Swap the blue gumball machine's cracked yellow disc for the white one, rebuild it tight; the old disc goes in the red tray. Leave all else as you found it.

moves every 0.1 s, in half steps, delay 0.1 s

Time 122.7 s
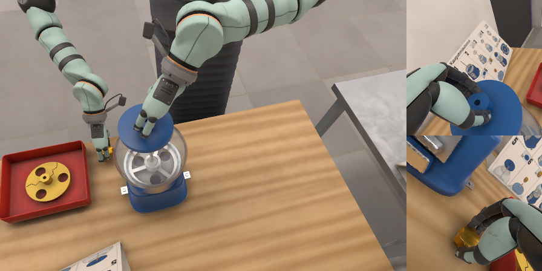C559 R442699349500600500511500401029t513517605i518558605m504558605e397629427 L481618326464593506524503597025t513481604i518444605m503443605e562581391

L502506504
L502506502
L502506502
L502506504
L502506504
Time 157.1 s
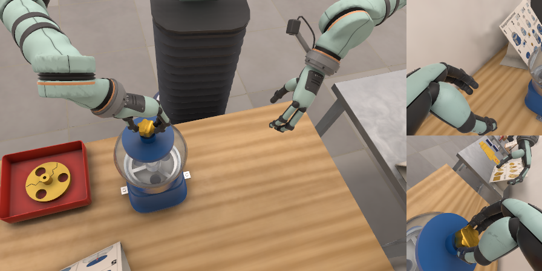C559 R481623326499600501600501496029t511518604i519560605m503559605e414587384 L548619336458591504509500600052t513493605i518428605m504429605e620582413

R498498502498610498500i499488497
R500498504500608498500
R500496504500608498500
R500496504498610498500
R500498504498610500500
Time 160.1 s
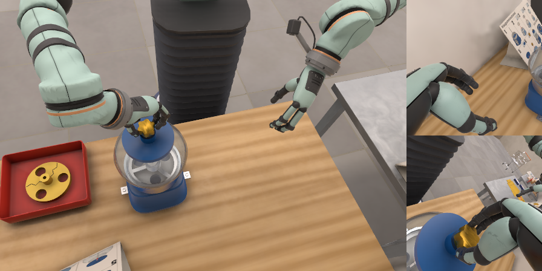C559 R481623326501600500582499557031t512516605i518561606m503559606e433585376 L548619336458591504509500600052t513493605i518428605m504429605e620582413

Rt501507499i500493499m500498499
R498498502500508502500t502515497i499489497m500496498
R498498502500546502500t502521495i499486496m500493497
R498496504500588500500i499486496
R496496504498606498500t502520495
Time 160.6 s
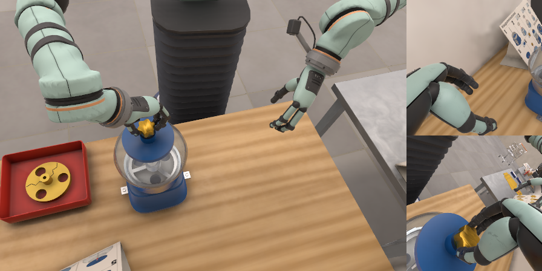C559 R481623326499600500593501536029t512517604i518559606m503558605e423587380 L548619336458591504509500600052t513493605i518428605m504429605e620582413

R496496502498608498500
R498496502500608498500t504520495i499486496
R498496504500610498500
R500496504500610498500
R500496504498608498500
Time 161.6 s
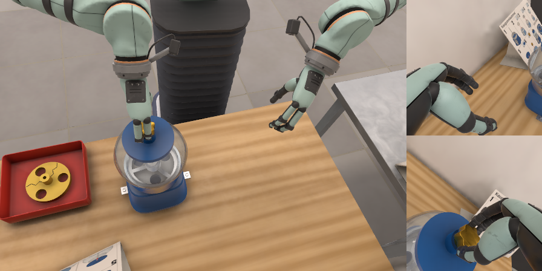C559 R481624326501600501488501401028t512518604i518560606m503559605e417574381 L548619336458591504509500600052t513493605i518428605m504429605e620582412

R502496504498602504500t502514497i500488497m501495499
R502494504498564504500t500505499i500496499m500498499
R502494502500516502500t500499500i500501500m500501500
R500496504500466500500i499502500m500501500
R498496504500426500500t501498500i500502500m500501500
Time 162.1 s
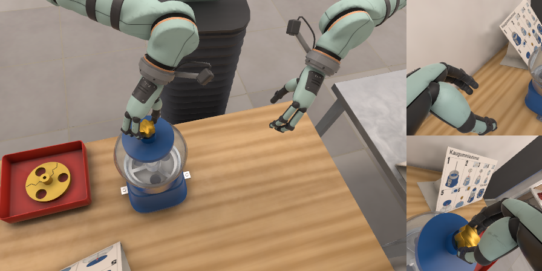C559 R481623326500600500439500421031t511517604i518561606m503560605e426571378 L548619336458591504509500600052t513493605i518428605m504429605e620582412

R498496504500410500500t500498500i500502500m500502500
R498496502500406500500t500495500i500505500m500506500
R500498502500406500500t500494500i500507499m500509499
R500498502500406498500i500505500m500506500
R500498502500406498500i500502500
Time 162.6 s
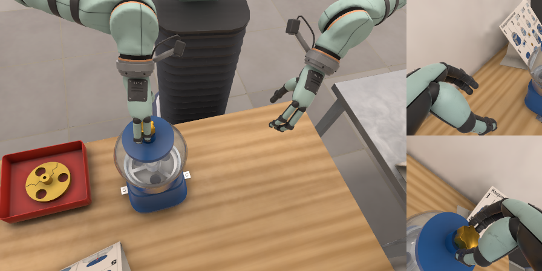C559 R481623327499600501519501402043t512512604i518568605m503568605e410579386 L548619336458591504509500600052t513493605i518428605m504429605e620582412

R498498500500406498500
R498496500500406498500
R500496500500406498500t501504500i500498500m501497500
R500498502502406498500t501506500i500495500m501495500
R502498502502412498500m500495500
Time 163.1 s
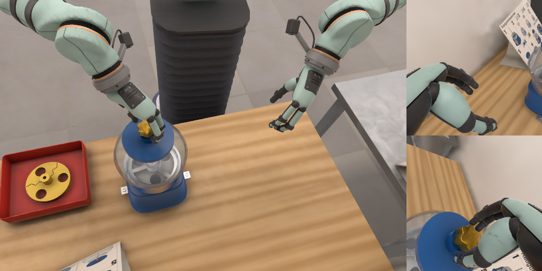C559 R481623326499600500589501454044t513512604i518568606m503568605e409585386 L548619336458591504509500600052t513493605i518428605m504429605e620582412

R502496502500446498500t500504500i500495500m500495500
Rt500504500i500494500m500495500
Rt500504500i500494500m500495500
Rt500499500i500494500m500495500
Ri500499500m500497500
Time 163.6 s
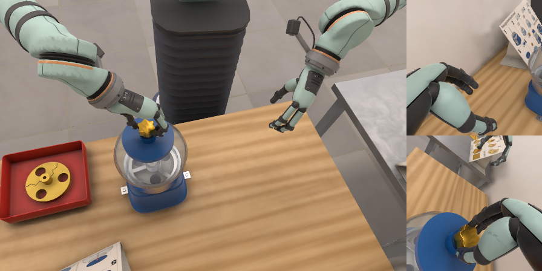C559 R481623326500600500599500485032t513517605i518561606m503560606e412586384 L548619336458591504509500600052t513493605i518428605m504429605e620582412

Rt501508499i500493499m500498499
R500498504500508500500t501516497i500489497m500496498
R498498504500542500500t502522494i500485495m500493497
R498496504500578502500i499486496
R498496504500596500500t503521494i499485496m500493498
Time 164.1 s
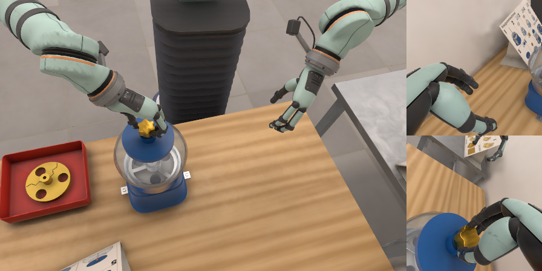C559 R481624326500600500596500471029t511518604i518559605m503559605e410586386 L548619336458591504509500600052t513493605i518428605m504429605e620582412

R500496504498600498500
R500496504498598500500m501492498
R500496502500598500500
R500496502500600500500
R500496504498600500500t505520495
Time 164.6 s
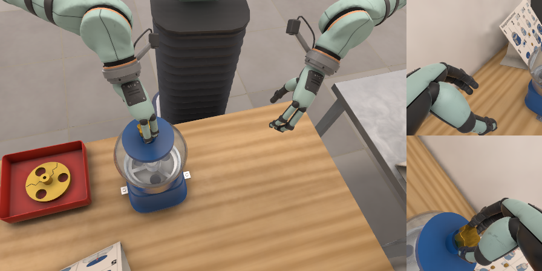C559 R481624326500600501526501404028t510519604i519560606m504560605e411576385 L548619336458591504509500600052t513493605i518428605m504429605e620582412

R500496504498600500500
R500496502500594502500
R500496502498558502500t508520495
R498494504498522502500
hold
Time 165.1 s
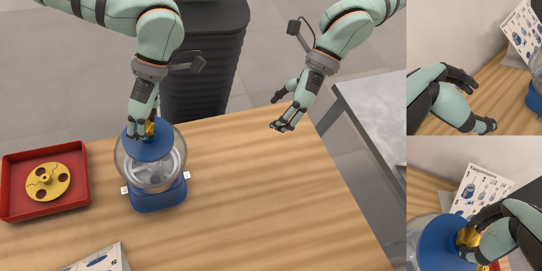C559 R482624326500600500456500410028t509519604i519558606m504560606e423571379 L549619336458591504509500600052t513493605i518428605m504429605e620582412

Rt509520495m500490497
R496496504500500500500
hold
R498496504
hold
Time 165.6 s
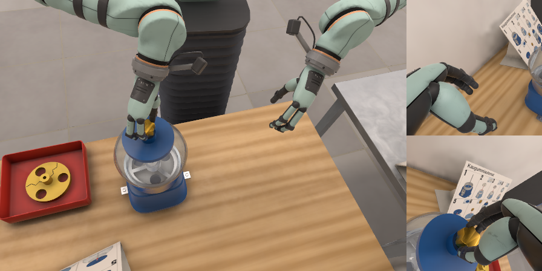C559 R482624326501600500456500410028t511518604i520558606m503560606e423572379 L548619336458591504509500600052t513493605i518428605m504429605e620582413

Rt507518495i498487496m500492497
Rt503508499i499495499m500497499
R496496504t500499500i500501500m500501500
R496496504500500502500i500501500
Rt500498500i500501500m500502500
Rt500498500i500501500m500502500
R500496502t500496500i500504500m500504500
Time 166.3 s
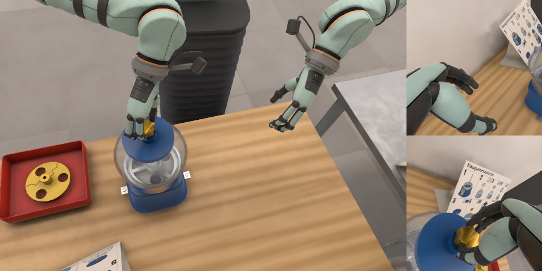C559 R481623326500600500456500410033t511516605i520562606m503562606e423571379 L548619336458591504509500600052t513493605i518428605m504429605e620582412

R500484502t501491500i499511500m500509500
R500466504t501493500i498509500
R500446504t501495500
R498432502i499501499
R490436507500496500500
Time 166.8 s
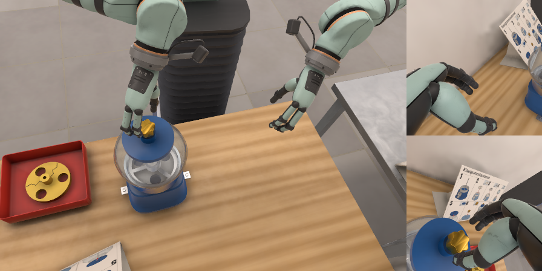C559 R481613327500600500456500410050t512508605i518571606m503571606e423566379 L548619336458591504509500600052t513493605i518428605m504429605e620582412

R479446512500488500500
R457458521500480500500i499500500
R434468529500474500500
R416480536500468500500
R409490542502466500500
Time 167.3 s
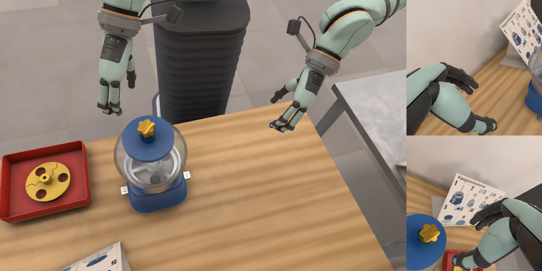C559 R468603332500600499475499403050t512508605i517571605m503571606e406563390 L548619336458591504509500600052t513493605i518428605m504429605e620582412

R411496542502466500500
R418500538502466500500
R436500529502466500500
R455498521500468500500
R477496512500476500500
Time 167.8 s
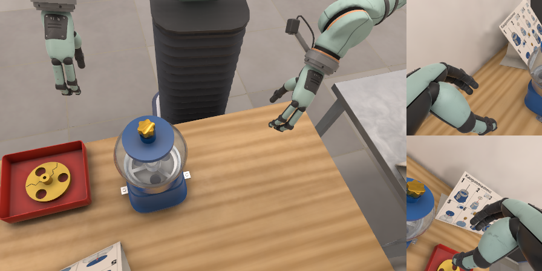C559 R448603341500600500507500400050t512508605i517571605m503571606e387562411 L548619336458591504509500600052t513493605i518428605m504429605e620582412

R492496505500484500500
R498498502500492500500
hold
hold
hold
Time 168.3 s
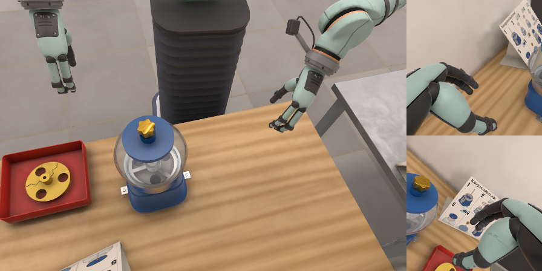C559 R447604341500600500515500401050t512508605i517571605m503571606e386562413 L548619336458591504509500600052t513493605i518428605m504429605e620582412

hold
hold
hold
hold
hold
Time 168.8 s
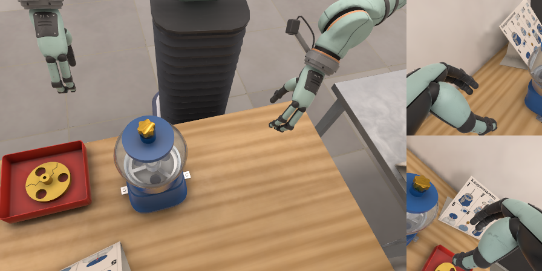C559 R446604341500600500515500401050t512508605i517571605m503571606e386562413 L548619336458591504509500600052t513493605i518428605m504429605e620582412

hold
hold
hold
hold
hold
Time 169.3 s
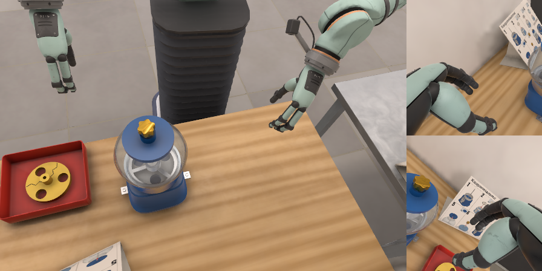C559 R447604341500600500515500401050t512508605i517571605m503571606e386562413 L548619336458591504509500600052t513493605i518428605m504429605e620582412

done
